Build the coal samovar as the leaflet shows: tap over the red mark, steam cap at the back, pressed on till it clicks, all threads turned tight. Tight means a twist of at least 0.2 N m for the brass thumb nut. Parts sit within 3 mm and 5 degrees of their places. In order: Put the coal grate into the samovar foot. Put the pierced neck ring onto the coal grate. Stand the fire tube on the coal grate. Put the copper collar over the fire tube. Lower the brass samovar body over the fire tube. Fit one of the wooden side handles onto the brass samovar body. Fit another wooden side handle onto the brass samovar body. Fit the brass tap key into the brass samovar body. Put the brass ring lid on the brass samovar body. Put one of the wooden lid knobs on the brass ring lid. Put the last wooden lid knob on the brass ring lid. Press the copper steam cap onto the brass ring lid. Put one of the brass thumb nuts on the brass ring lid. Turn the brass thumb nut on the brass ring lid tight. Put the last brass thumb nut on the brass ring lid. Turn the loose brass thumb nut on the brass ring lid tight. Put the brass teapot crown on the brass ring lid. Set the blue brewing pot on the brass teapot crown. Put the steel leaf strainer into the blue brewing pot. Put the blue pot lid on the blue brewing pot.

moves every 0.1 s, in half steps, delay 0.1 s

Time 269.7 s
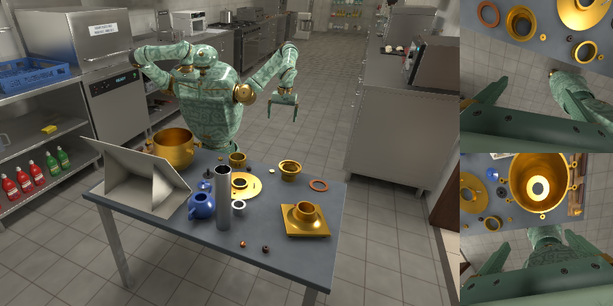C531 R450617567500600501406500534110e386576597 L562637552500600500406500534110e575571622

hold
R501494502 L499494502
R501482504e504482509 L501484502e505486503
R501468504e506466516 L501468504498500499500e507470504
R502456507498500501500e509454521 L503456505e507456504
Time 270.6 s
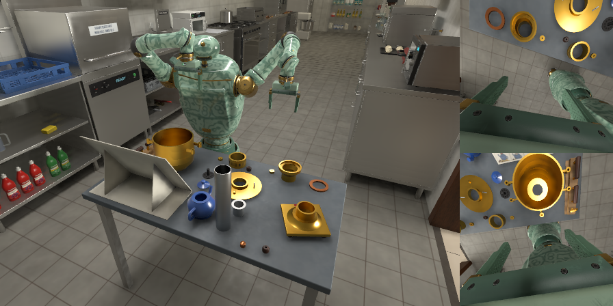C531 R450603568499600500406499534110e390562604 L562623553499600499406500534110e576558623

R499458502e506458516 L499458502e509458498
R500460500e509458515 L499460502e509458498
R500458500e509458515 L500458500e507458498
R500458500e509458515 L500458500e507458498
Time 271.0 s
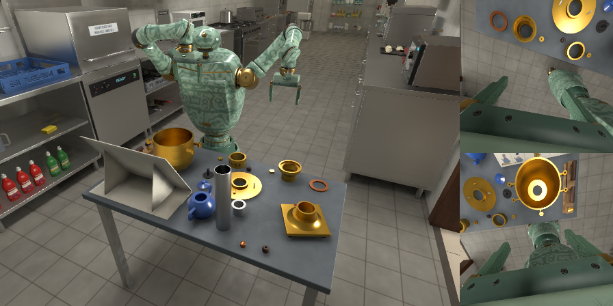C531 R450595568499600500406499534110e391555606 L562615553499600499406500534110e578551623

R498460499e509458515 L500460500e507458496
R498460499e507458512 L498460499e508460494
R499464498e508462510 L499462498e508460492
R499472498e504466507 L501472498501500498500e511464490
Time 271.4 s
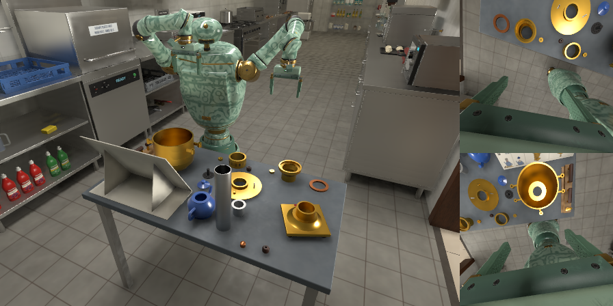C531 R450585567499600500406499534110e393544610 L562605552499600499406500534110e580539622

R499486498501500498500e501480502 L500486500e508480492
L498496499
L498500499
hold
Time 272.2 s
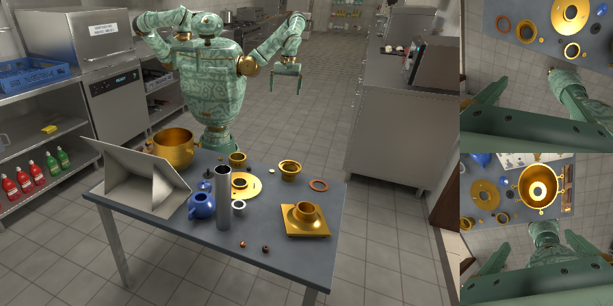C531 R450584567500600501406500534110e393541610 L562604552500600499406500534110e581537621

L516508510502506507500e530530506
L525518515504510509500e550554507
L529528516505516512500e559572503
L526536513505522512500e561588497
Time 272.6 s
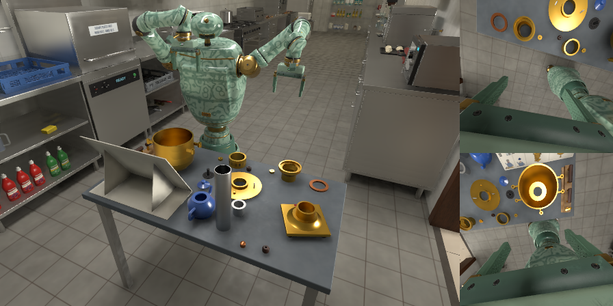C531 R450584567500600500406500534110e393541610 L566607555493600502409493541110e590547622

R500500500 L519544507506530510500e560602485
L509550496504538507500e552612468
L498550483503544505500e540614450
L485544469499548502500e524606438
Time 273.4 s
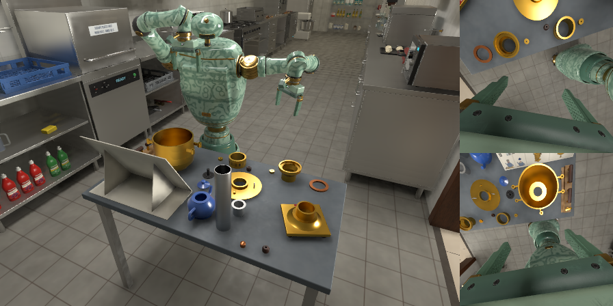C531 R450584567500600500406500534110e393541610 L563622543495600504450494586110e601587601

L476496467492526492500
L485494479493516494500
L494496492
L498498499
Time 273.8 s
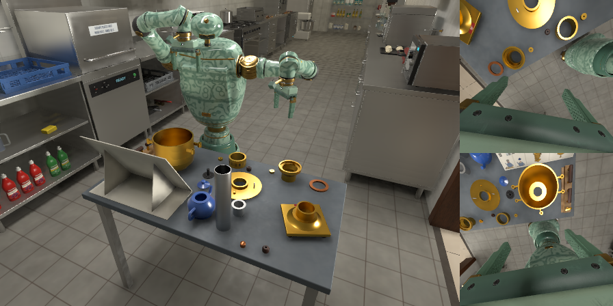C531 R450584567500600501406500534110e393542610 L560622538500600500462500592110e599590594

hold
hold
hold
R494500500501506502500
R479500494503522505500
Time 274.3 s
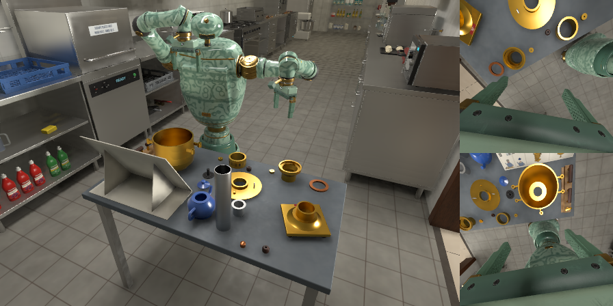C531 R449584567499600501407499535110e393541610 L560622538500600500461500592110e599590594

R457504484504548509500
R429506477505576514500
R408506474503602519500
R391502475502620525500
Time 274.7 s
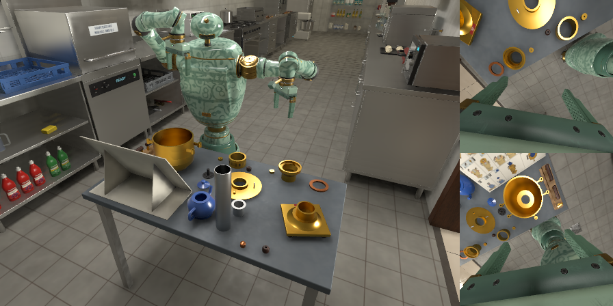C531 R436585562491599507438489578110e392541611 L560622538500600500461500592110e599590594

R382500484501630527500e484500506
R380496491498636531500e480502505
R385494499496632532500
R398492504494620531500
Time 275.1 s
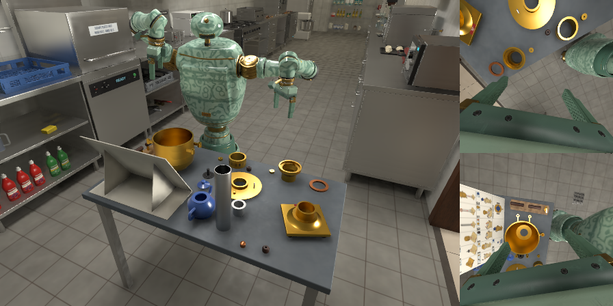C531 R411585559483596520533487593110e388541613 L560622538500600500461500592110e599590594

R415492509495604528500
R436492508496580522500
R459494508496552515500
R480496505497524510500
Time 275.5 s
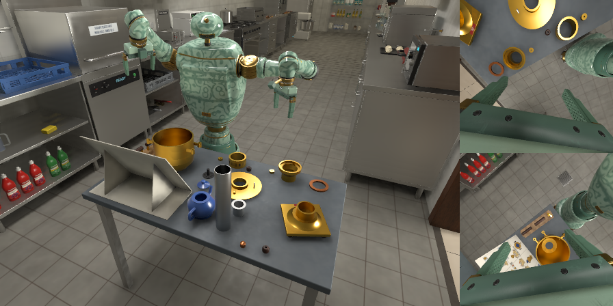C531 R397584561482594528580498560110e386541614 L560622538500600500461500592110e599590594

hold
hold
hold
hold
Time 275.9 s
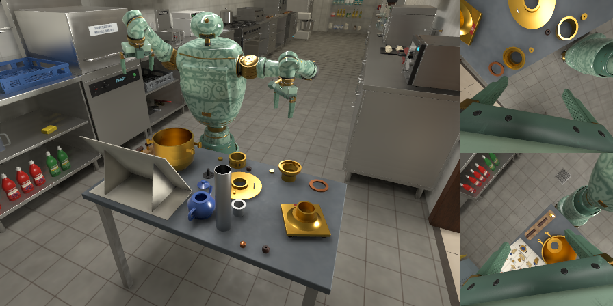C531 R396584561481594528584500555110e386540614 L560622538500600500461500592110e599590594

R500502500
R498518499502500501500e501502498
R496544499501502502500e498504499
R498564499499504502500e496504499
R502570501498508499500e496502499
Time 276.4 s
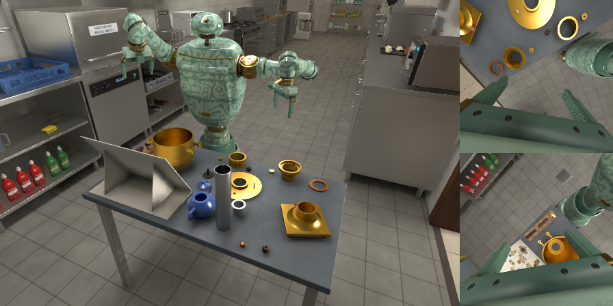C531 R395592561480593530584501554110e385541614 L560622538500600500461500592110e599590594

R503560503499510498500e498500499
R503536503499506498500e500500500
R501514502499502498500
hold
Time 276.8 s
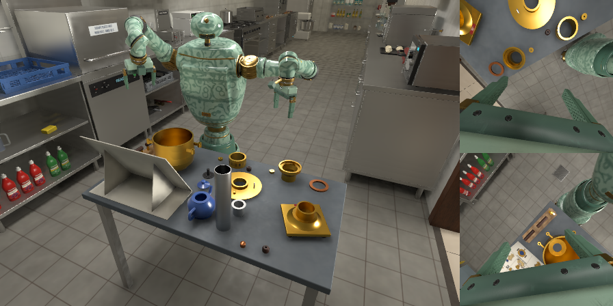C531 R396601561483594530587500550110e385541614 L560622538500600500461500592110e599590594

hold
R502498501
hold
R502500501499498498500
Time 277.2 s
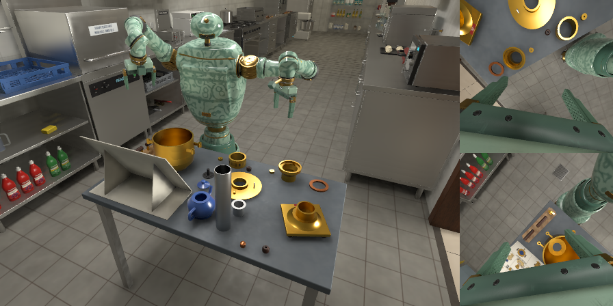C531 R396601561483594530587500550110e385541614 L560622538500600500461500592110e599590594

R506502500499498496500
R511506499499496489500e496502501
R520510495496492484500e491502502
R525514492493490480500e487504503
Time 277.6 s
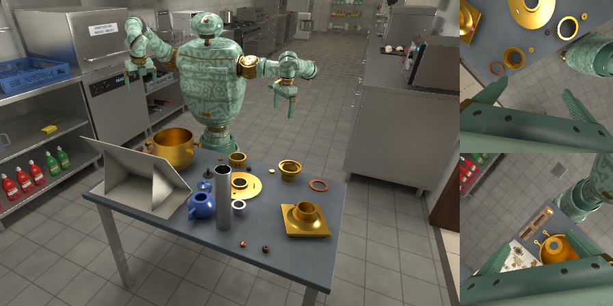C531 R399603560489595528585495553110e384542614 L560622538500600500461500592110e599590594

R533514492492488475500e484506504
R542514490490488468500e480508505
R551512487487488463500e476510506
R560508485484488459500e473510509
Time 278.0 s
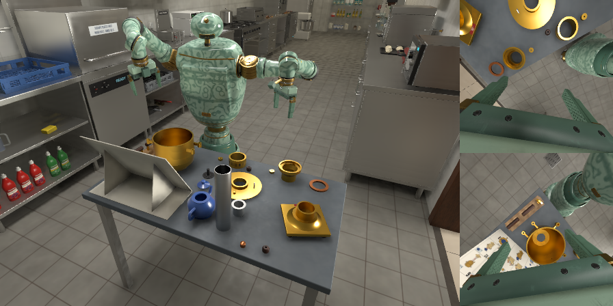C531 R407606558508598521577481561110e380543615 L560622538500600500461500592110e599590594

R567500482481490454500e471512509
R573492480478494449500e468512512
R578480477477498444500e466516512
R581464474474502440500e464518511
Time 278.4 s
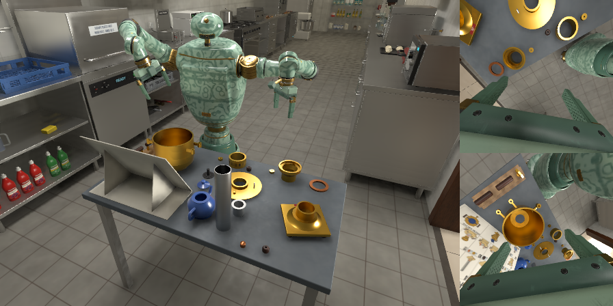C531 R423604553542590508563465569110e374546617 L560622538500600500461500592110e599590594

R580448469473508437500e461520515
R572432463472516435500e459522516
R559416457474524433500e458524520
R541404453476532434500e457526522
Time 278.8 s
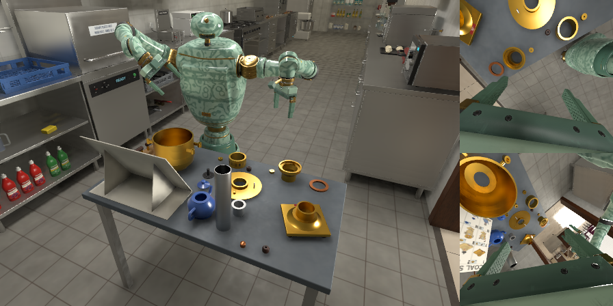C531 R439591546578562486551451571110e367550619 L560622538500600500461500592110e599590594

R519398449480540435500e457528524
R493394447484548436500e456528526
R467400444491554438500e455530530
R444416444499558442500e460530527
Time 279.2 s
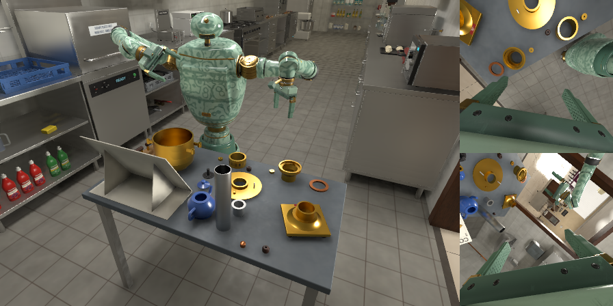C531 R440572535587525457548438562110e360554623 L560622538500600500461500592110e599590594

R434442445502558453500e469524523
R438474453506558470500
R444502461512556485500
R447526472520554495500e492506508
